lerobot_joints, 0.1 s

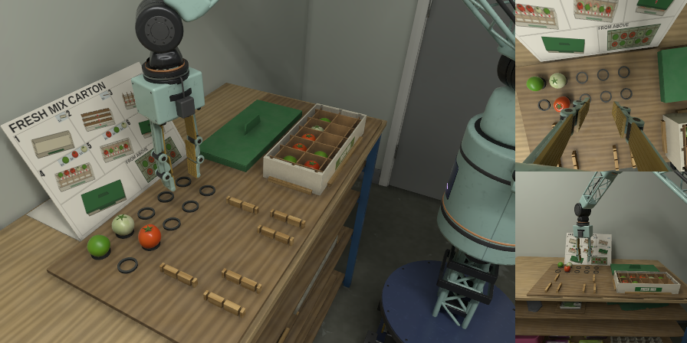R joints -41 46 84 0 51 57, 693 576 131, -1 -2 -100, -27 -96 2, 58. Torso joints 147. Base. Camera 161 1184 695, 39 -72 -58, -88 -48 1
{"j1.pos": -41.1, "j2.pos": 45.6, "j3.pos": 84.3, "j4.pos": -0.3, "j5.pos": 51.3, "j6.pos": 57.0, "grip.pos": 33, "t1.pos": 146.8, "forward.pos": 0.0, "left.pos": 0.0, "turn_left.pos": 0.0}

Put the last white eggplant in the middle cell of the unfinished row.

{"j1.pos": -42.0, "j2.pos": 49.5, "j3.pos": 75.8, "j4.pos": 0.1, "j5.pos": 54.8, "j6.pos": 66.1, "grip.pos": 33, "t1.pos": 146.8, "forward.pos": 0.0, "left.pos": 0.0, "turn_left.pos": 0.0}
